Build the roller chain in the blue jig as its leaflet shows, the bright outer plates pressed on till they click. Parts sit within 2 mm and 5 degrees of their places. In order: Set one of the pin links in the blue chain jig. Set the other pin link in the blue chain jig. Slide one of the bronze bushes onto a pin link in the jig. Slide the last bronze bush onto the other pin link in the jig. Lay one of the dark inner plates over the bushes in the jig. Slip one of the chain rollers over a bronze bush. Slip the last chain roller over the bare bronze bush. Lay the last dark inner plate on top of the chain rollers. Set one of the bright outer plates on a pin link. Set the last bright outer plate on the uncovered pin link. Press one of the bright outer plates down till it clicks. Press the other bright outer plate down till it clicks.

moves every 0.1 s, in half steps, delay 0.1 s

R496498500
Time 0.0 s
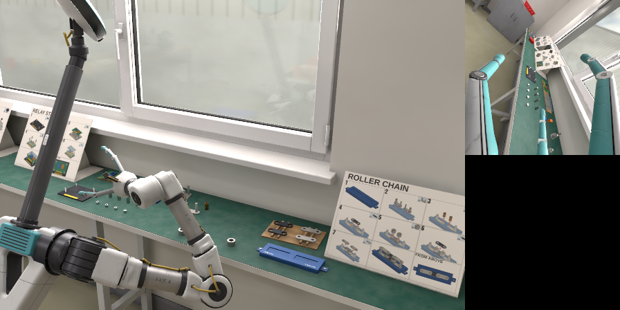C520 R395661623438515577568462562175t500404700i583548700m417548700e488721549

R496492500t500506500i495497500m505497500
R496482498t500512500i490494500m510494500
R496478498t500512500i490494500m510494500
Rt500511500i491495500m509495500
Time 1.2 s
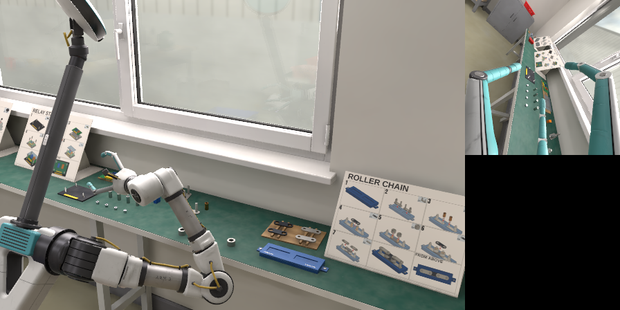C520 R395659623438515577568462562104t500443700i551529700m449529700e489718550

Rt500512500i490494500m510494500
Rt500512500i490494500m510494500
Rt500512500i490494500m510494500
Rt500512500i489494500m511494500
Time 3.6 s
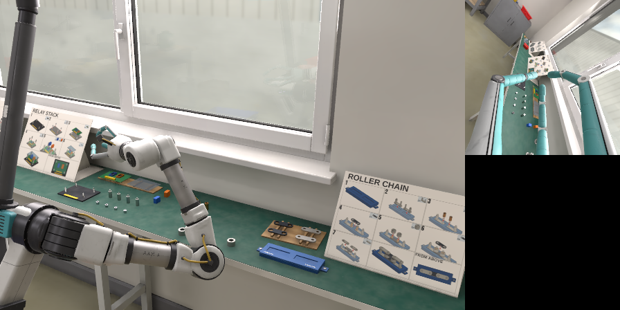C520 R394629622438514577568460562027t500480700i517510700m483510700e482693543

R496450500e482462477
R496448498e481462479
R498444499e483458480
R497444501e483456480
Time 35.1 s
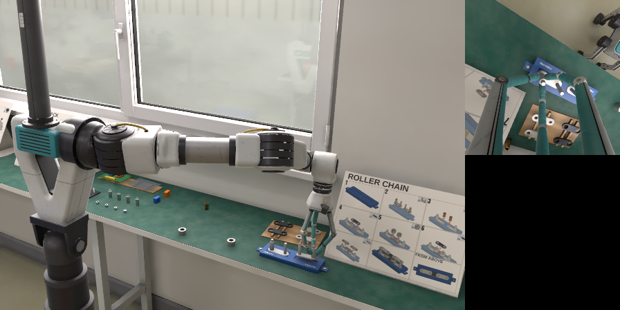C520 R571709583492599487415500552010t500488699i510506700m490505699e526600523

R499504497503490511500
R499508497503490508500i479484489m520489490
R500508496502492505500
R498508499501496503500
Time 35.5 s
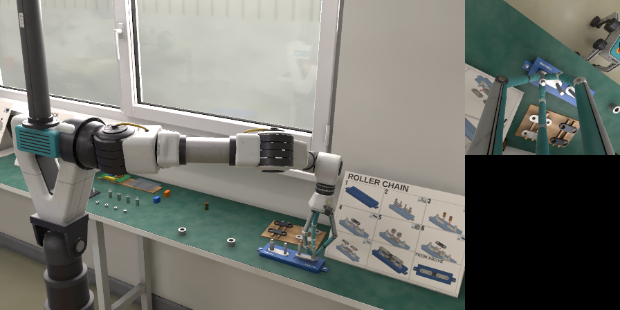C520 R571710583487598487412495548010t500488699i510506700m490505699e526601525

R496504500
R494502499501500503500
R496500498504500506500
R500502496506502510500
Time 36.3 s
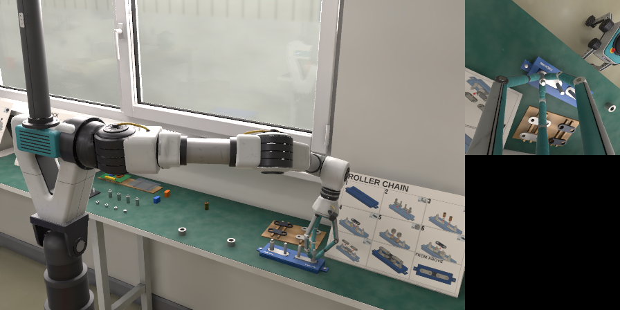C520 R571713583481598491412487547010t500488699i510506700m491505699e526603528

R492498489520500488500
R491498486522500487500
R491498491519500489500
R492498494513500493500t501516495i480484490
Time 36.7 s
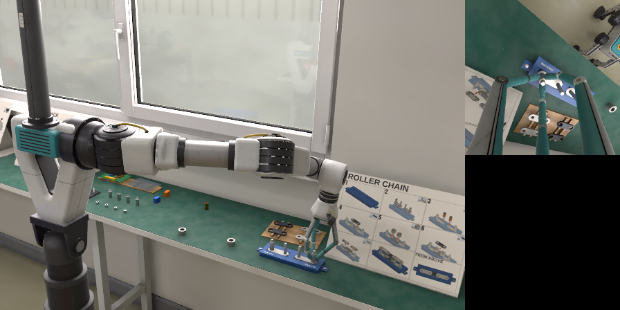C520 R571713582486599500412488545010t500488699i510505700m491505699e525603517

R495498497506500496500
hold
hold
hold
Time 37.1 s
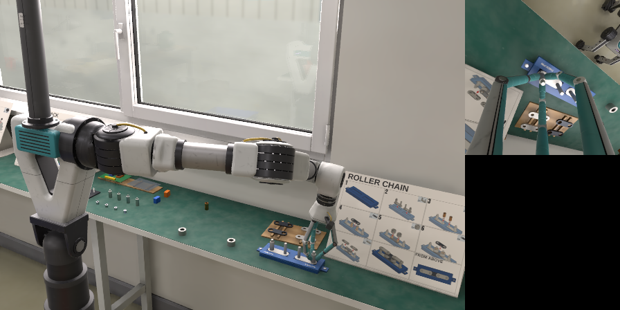C520 R571714582489599506411488545010t500488699i510505700m491505699e525603512

Rt500508497i490491495m510495496
Rt500499500i500500501m501500500
Ri501500500m499500500
Rt500499500i501501500m499501500
Rt500498500i502501499m499501499
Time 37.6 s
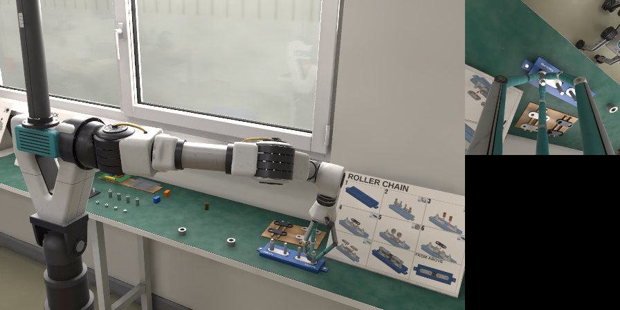C520 R571714582489599506411488545014t500486699i512507700m489506699e525603512

Rt500497500m498501500
Rt500495500i505502500m496502500
Rt500497500i504502500m496502501
Rm497502500
hold
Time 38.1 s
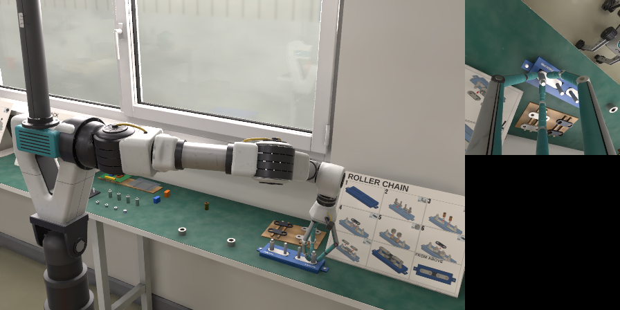C520 R571714582489599506411488545023t500481699i516509700m485508699e525603512

Rm499501500
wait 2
R496482500t500499500i500501500m499501500
R496464500
R490442506502506496500
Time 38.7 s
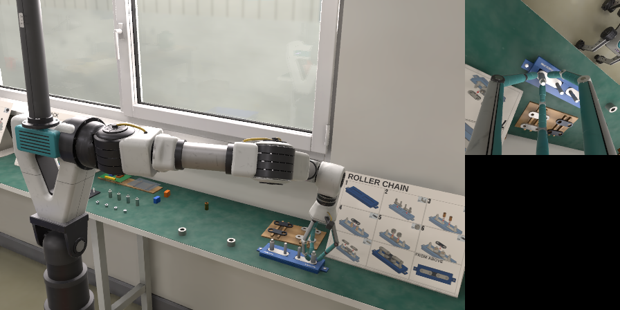C520 R571713582489599506411488545026t500480699i517510700m483510699e525603512

R480430512506512492500
R463438528512522486500
R444454543518530482500
R432470557523536481500
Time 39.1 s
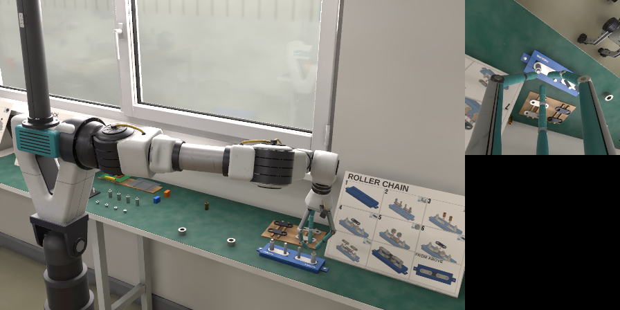C520 R568703585495599511415490551027t500480700i517510700m483510699e523602505

R426478565526538480500
R425484567529538483500
R422486568531538484500
R421490570531538487500
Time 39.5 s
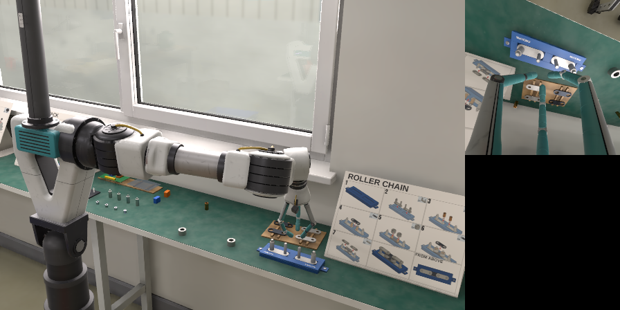C520 R557699597510596525427491568027t500480700i517510700m483510699e520603496

R421492572532538490500
R419494575533538492500
R419494575534538495500
R415496578537538499500
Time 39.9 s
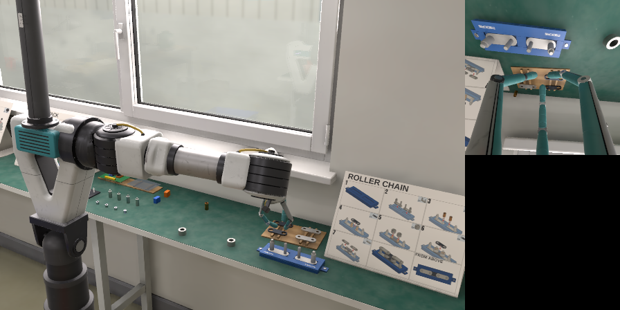C520 R545698610523590537443482580027t500480700i517510700m483510699e520604495

R415496578538538501500
R413498581538536506500e517510558
R414498584536536509500
R415500587534536513500
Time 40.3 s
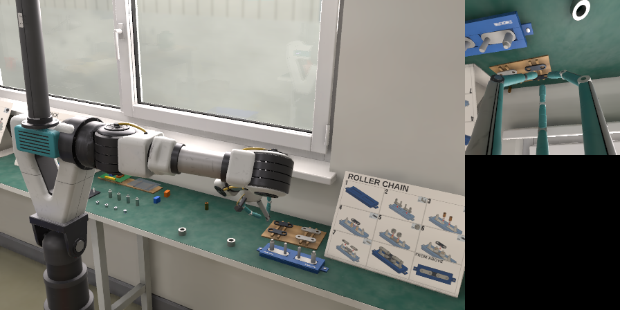C520 R531697624532581549461464585027t500480700i517510700m483510699e522606503

R413502586533534519500
R412504588531534523500
R414504589531532527500
R417506588527532530500e502530593
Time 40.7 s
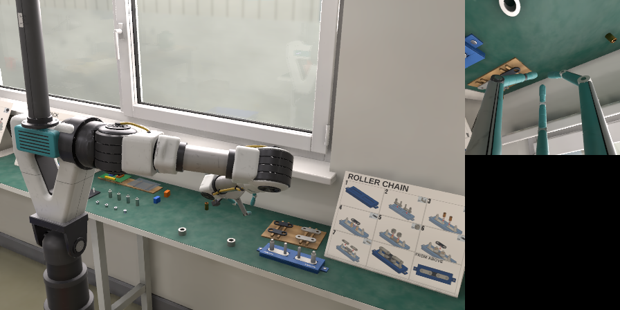C520 R517698639534575556484446582027t500480700i517510700m483510699e525610518

R418506586527530532500
R418506586523530534500
R419508584519528537500
R421510583517528540500e487532579
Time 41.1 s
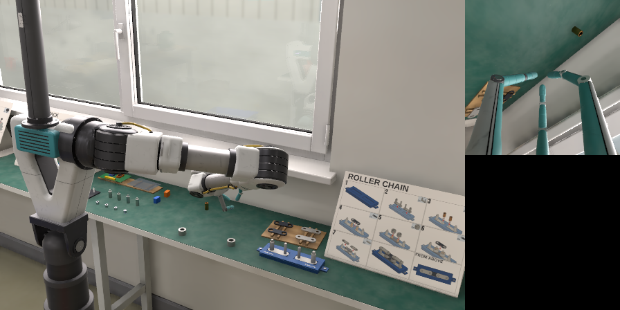C520 R503699654531573561510434574027t500480700i517510700m483510699e525616534

R424510582515526541500
R425512581515524541500
R429516578512524542500
R430524574510524541500e476538560
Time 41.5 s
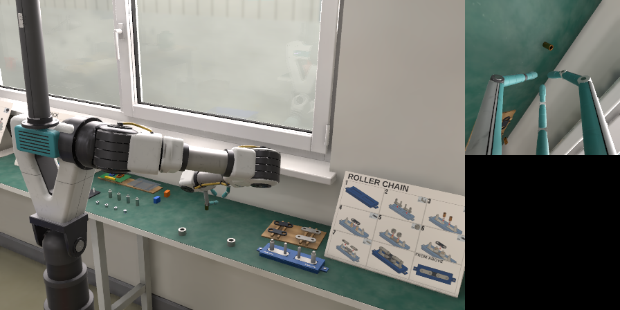C520 R490701668522574563537434565027t500480700i517510700m483510699e522621548

R436528568509522540500e474536554
R452532550506518532500
R471530530504512522500
R485522512503506513500
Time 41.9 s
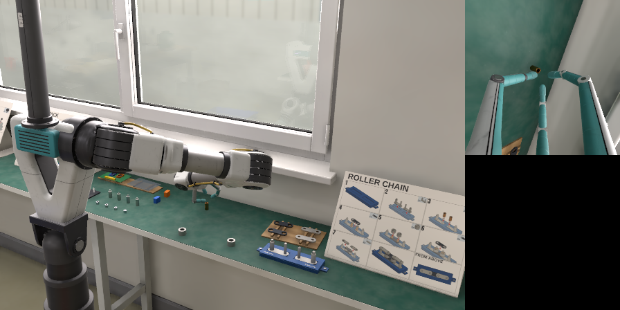C520 R480707679514576564558442557027t500480700i517510700m483510699e517628558

hold
hold
R498498499
hold
hold
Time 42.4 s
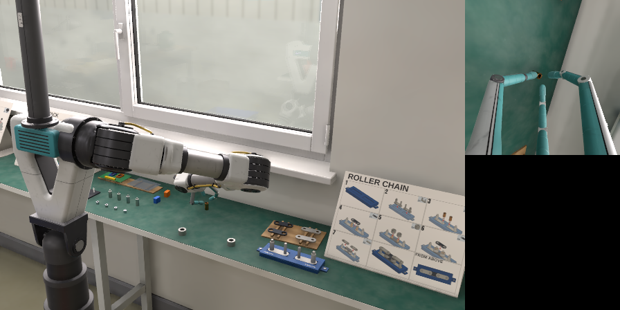C520 R478709680512576564561444555027t500480700i517510700m483510699e516630559

hold
R498498499
R500498500
hold
hold
R498498499
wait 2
R498506504
R500516509
R500530513501502498500
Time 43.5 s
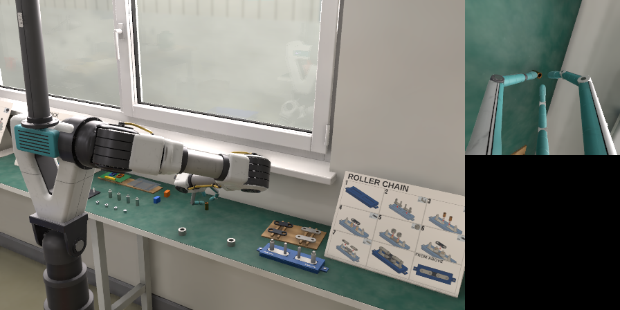C520 R479710680512576564561444555027t500480700i517510700m483510699e516630559

R500538513
R498538508
R499532502
R498518499
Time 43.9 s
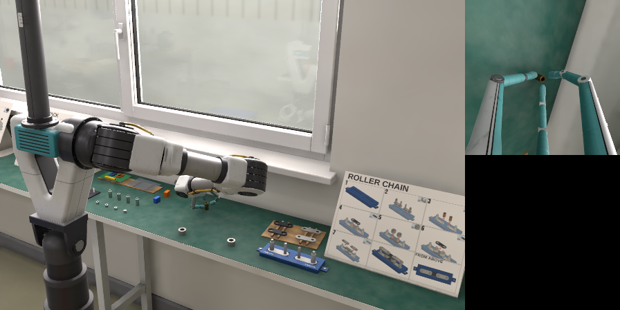C520 R479716682513576564561443555027t500480700i517510700m483510699e514634561

hold
hold
Rt500502500i497498500m502499500
Rt500504500i495497500m504498500
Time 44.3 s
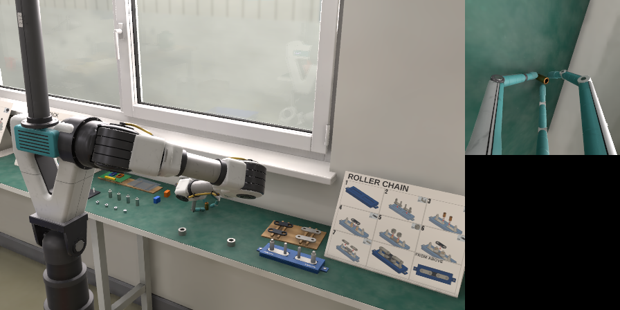C520 R479718682513575564561443555026t500481699i517510700m483510699e513636561

Rm504498500
Rt500504500i495497499m504498500
Rt500504500i495497499m504498500
Rt500500501i495497500m504498500
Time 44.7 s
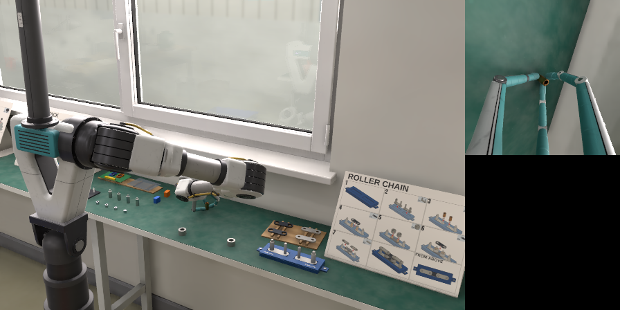C520 R479718682513575564561443555016t500485699i512507700m487508699e513636561

Rt500502499i496497498m504497498
R498498499t500506497i491495496m509495496
Rt500507497m508495497e502494501
Ri492497497
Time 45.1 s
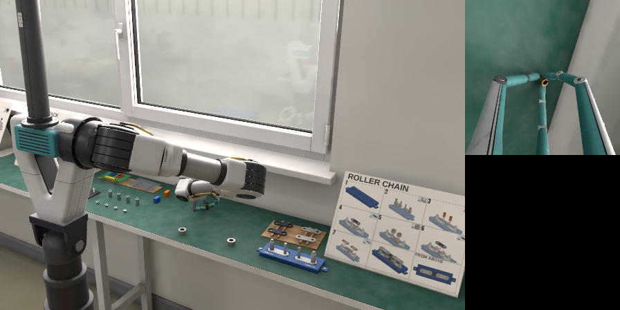C520 R479718682513575564561443555013t500487699i510505699m488507699e513636561

hold
Rm508496497
hold
hold
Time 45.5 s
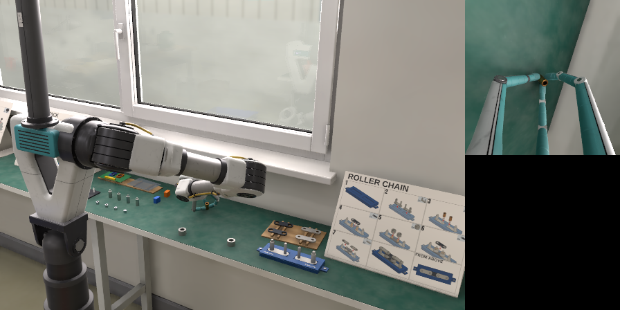C520 R479718682513575564561443555013t500487698i510506699m488507699e513635561

R498484499
R499466497499502502500
R508436488496506503500t500504499i495497498m507496497
R519418472493510505500t500502500i496498499m505497498e528446476
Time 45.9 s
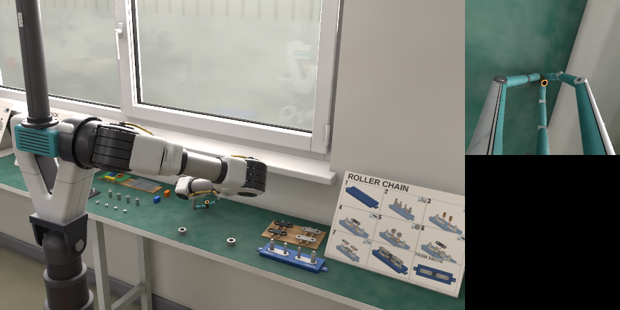C520 R479715682513576564562443554012t500487698i510506699m488507699e514634561

R542414445490514506500e536436451
R559424420489518508500t500503499e539436428
R573440401489520508500e537444406
R578456392489520508500e533448396
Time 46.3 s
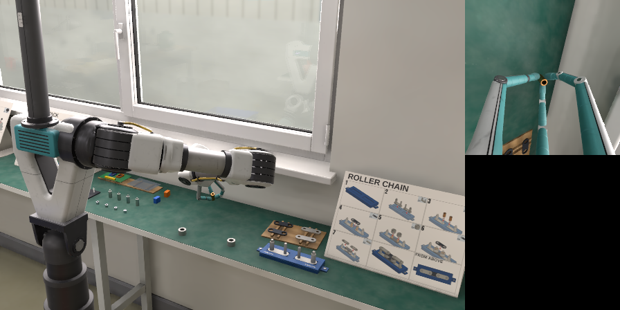C520 R487702672515579559569449552013t500486699i510506699m488507699e519625554

R582468389487520507500
R583476387487520507500
R584480388488520505500
R584482388488520505500
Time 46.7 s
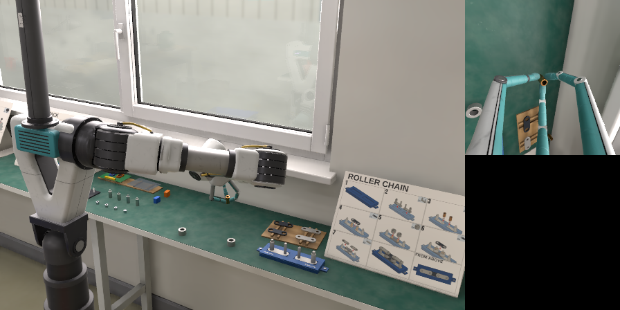C520 R502698654518584552576455546013t500487699i510506699m488507699e524617537

R584486388488520505500
R584488388488520505500
R583490387491522504500
R583492387491522504500
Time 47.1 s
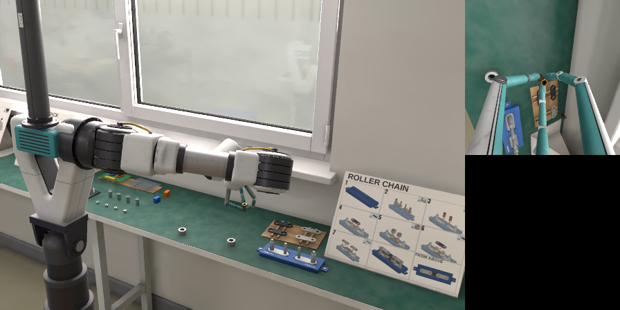C520 R517696634521587544583460540013t500487699i510506699m488507699e525612518

R583496387489522503500
R584500388489522503500
R584504388490522502500
R584506388490522502500
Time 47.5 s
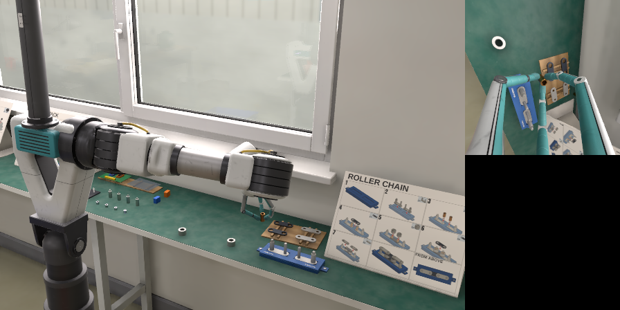C520 R533696615524590537588464531013t500487699i510506699m488507699e522608502

R578512396490520502500
R567516409491518500500
R546524436494514499500
R526526462
